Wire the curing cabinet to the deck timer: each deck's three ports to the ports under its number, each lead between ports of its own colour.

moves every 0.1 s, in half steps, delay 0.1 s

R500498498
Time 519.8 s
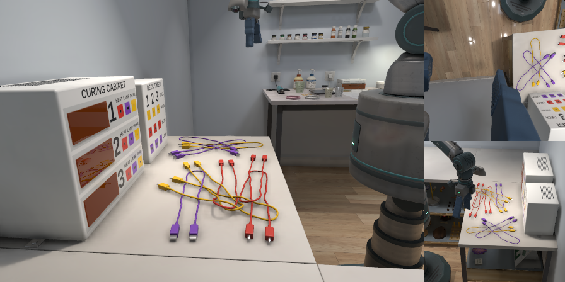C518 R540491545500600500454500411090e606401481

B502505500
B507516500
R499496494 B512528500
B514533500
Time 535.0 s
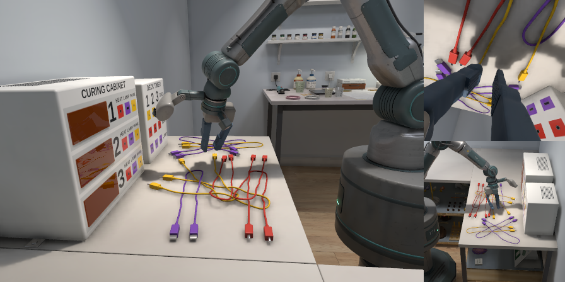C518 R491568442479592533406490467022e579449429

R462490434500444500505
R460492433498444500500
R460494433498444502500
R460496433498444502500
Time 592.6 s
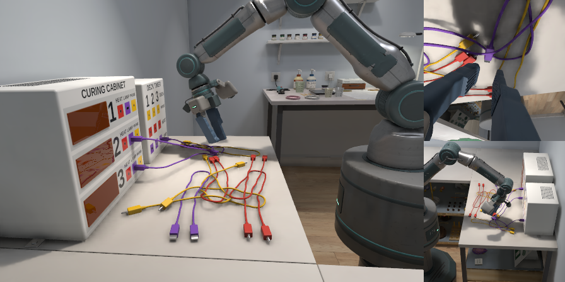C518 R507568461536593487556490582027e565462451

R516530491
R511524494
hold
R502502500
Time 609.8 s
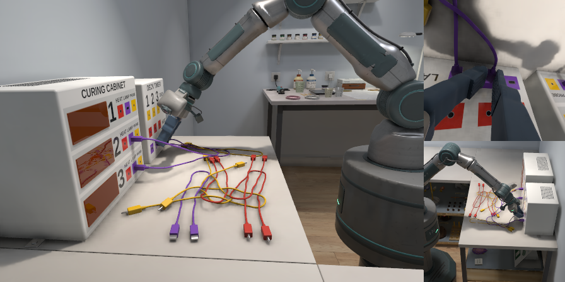C518 R454569462448583483495477403013e564463453

hold
hold
R479498502
R477498502
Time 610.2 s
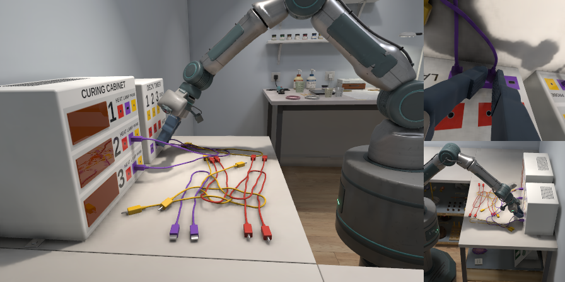C518 R454569462448584482495476403013e564463453

R475498501
hold
hold
R477498502
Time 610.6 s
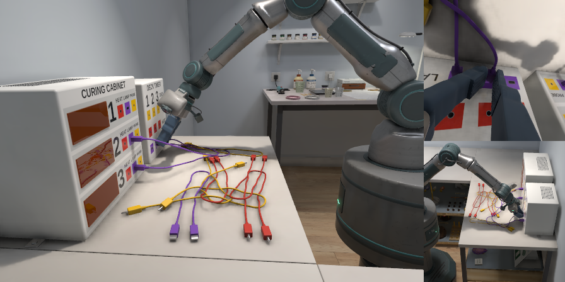C518 R454569462448584482495476403013e564463453

R485498501
R494498501
R498496502
R500496500500500502510
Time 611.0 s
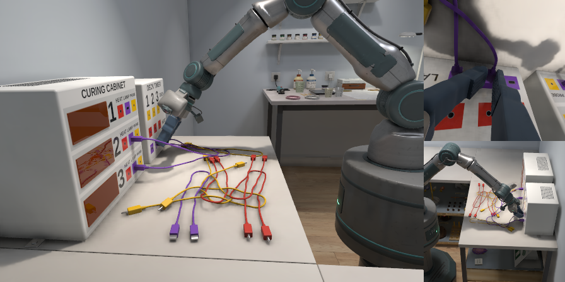C518 R454569462447583483495477403013e565463453

R500496500500500502507
R500494498
R502494498
R504490499
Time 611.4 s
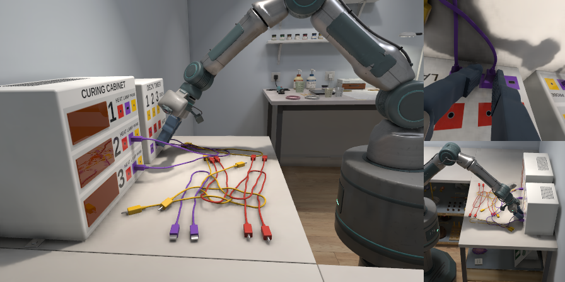C518 R454569462447583483495476403021e565462453

R510484500
R516476503
R524468505500504500500
R530466504500508498500
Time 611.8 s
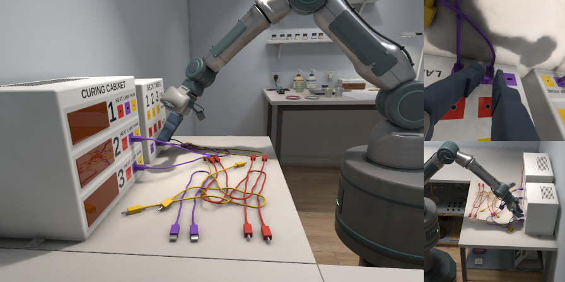C518 R457565462446583483494476403021e569459452

R539472497503516496500
R547482491503526494500
R552490485503534493500
R552496482503538493500
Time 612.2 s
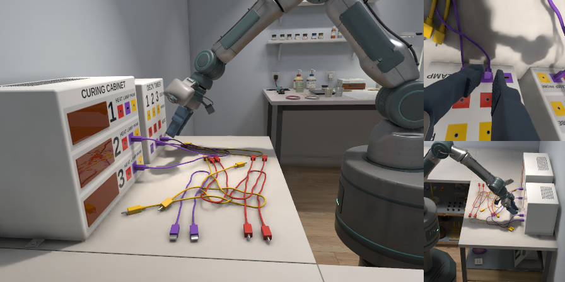C518 R466561460448585494476479405021e577452447

R551500479503540493505
R549504477502542490500
R547506478502542490500
R551508477500544490500
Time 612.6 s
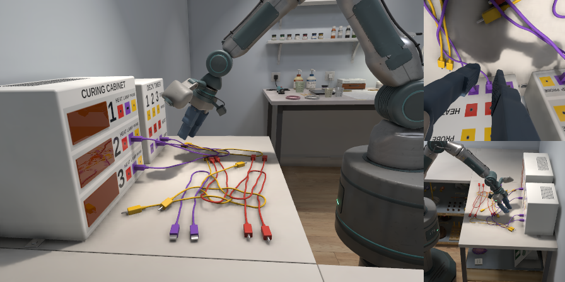C518 R476562456454588511448483417026e582448440

R560510475500550490500
R559512477500550490500
R553514480500546492500
R541522486498536491500
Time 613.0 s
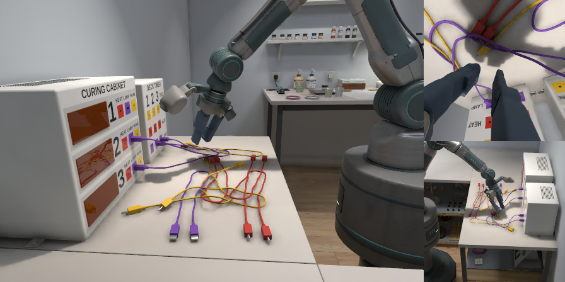C518 R488565451467591525421488440026e583446435

R530530492497528493500
R516532499498518498500
R507528503
R503518505500502500500
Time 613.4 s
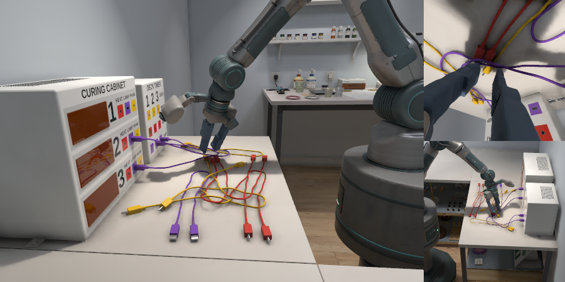C518 R491572450473592528413489452026e580449433

hold
hold
R502496500500502500494
R498498508500512500500
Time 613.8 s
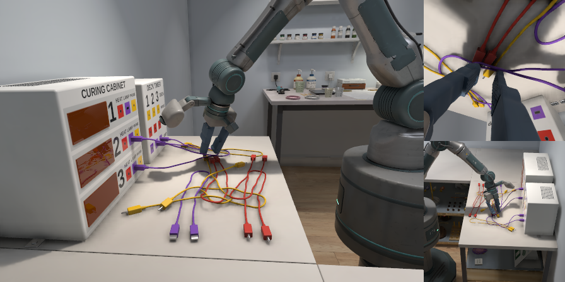C518 R492573450473592529412489453026e579449433

R495500513500522500500
R495500517500528500500
R497498516500528500500
R497498516500528500500
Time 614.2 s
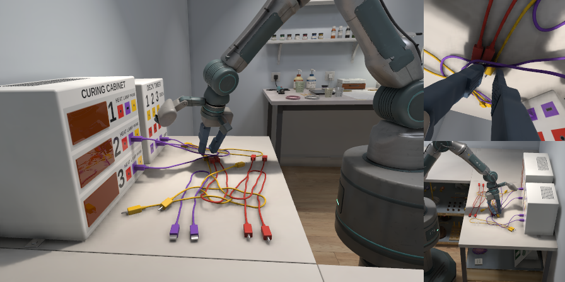C518 R490574453479592533405490470020e576451433

R497500516500526500500
R497504514500516500500
R500508510
R502512509
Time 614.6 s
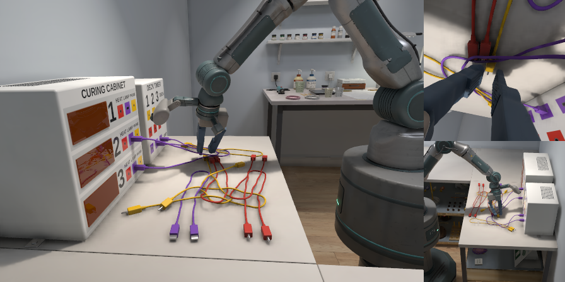C518 R489575456484592535402490482020e573454434

R502512509
R502510509
R503508507
R502504498
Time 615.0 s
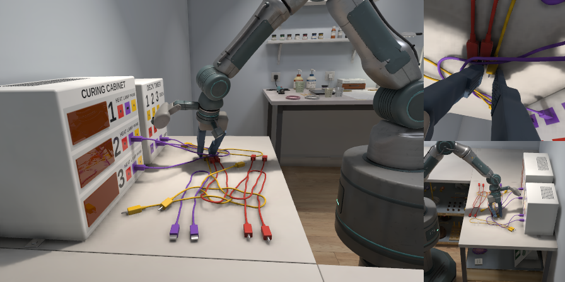C518 R489578457484592535402490482020e571455435

R504500489
R505498483
R506498481
R506498481
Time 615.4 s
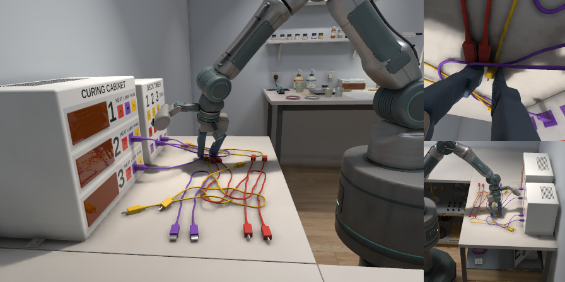C518 R490578454484592535402490482020e571455433

R505498483
hold
hold
hold
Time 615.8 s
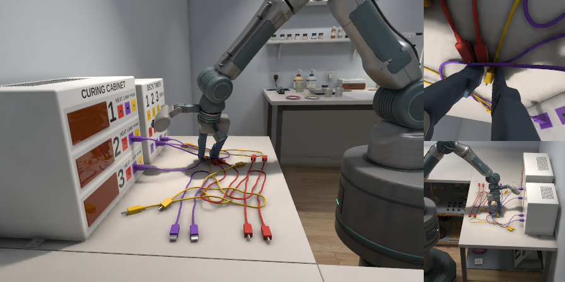C518 R490578452484592535402490482020e572455432

R502498498
R503500496500500500481
hold
hold
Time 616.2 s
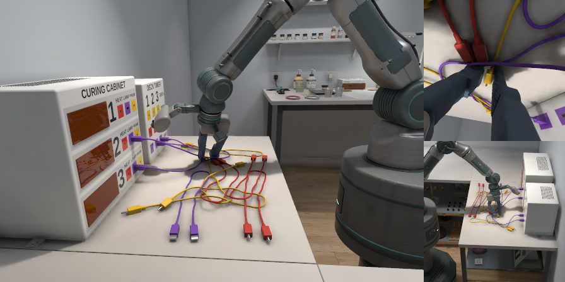C518 R490579451484592535402490482019e571455432

hold
hold
hold
R502496500
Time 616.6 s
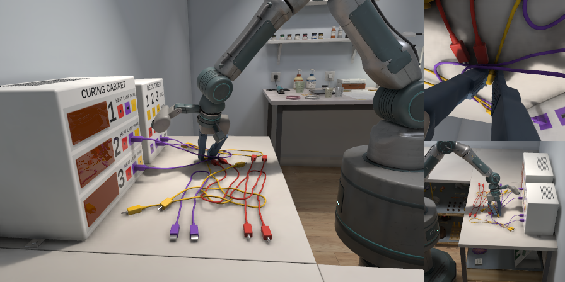C518 R490579451484592535402490482012e571455432

R502490500
R502482500
R502470500
R502464500
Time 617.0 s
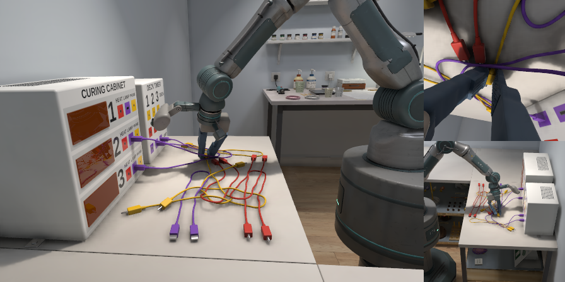C518 R490576451484592535402490482012e573453432

R504474501
hold
hold
hold
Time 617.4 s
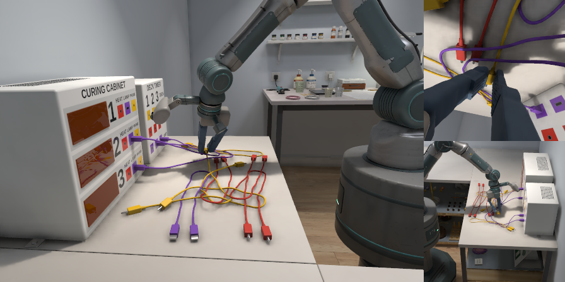C518 R490573451484592535402490482012e575452432

hold
R500478500
R498458498500496502500
R498446491500486502500
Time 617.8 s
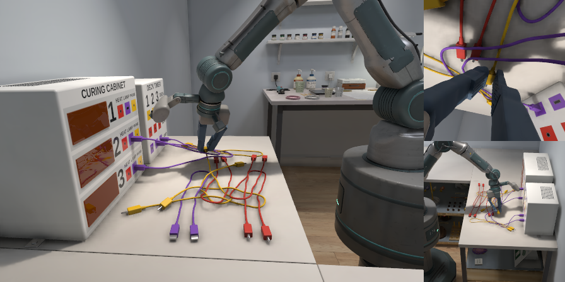C518 R490569451483592535402489481012e577451432

R495450485500476502500
R486454475502464502500
R481460470502454502500
R479464463499446504500
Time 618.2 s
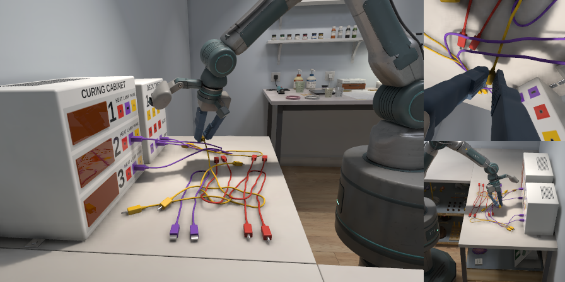C518 R487559446474592530411489456012e583447431

R479468461497444504500
R479470461497442504500
R479472461497442504500
R479474461497442504500
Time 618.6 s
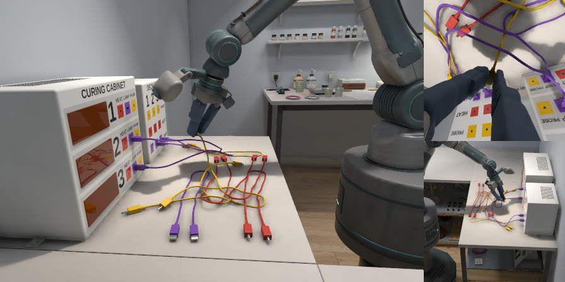C518 R482553438462591515437486423012e588444432

R477474461497442504500
R475474461498444502500
R472476464498448502500
R473482470498454502500
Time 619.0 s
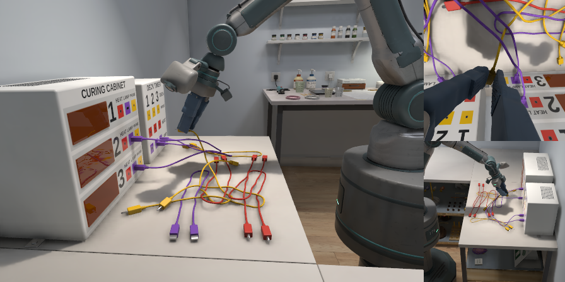C518 R476549429458591497473484405012e587444433

R470486478498462502500
R458492486498474502500
R444500493500484502500
R441516499
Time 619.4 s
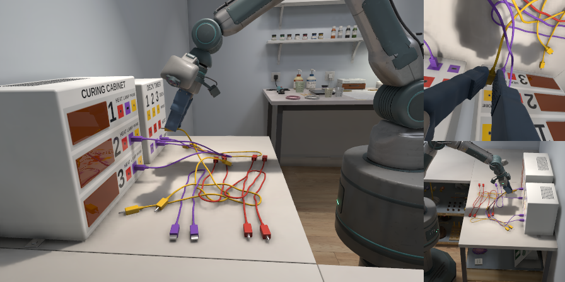C518 R467548426459590487494483402012e580449434

R449532498
R467552494
R482570488
R492570486
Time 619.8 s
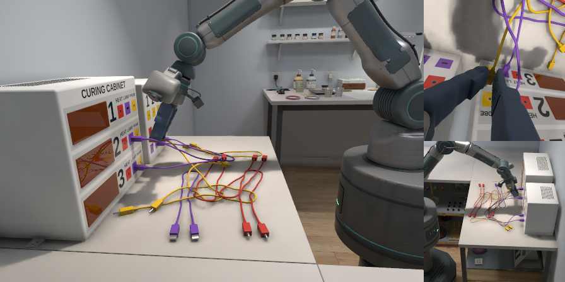C518 R458559424459590487494483402012e570456434

R498560489
R502542492
R501526494
R502512498
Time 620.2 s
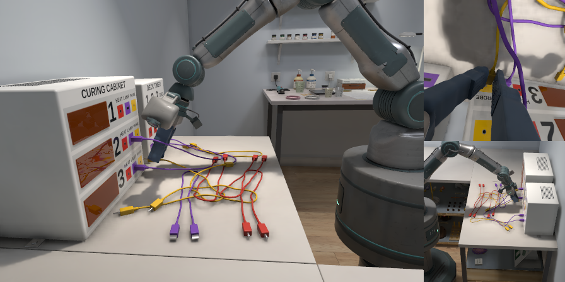C518 R457569422458590487494484402012e565460433

hold
hold
hold
R496496499
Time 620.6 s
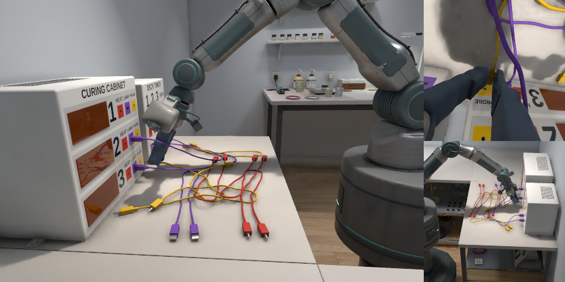C518 R457570422458590487494483402012e565460433

R490496500
R489498502
R491498502
R491496502
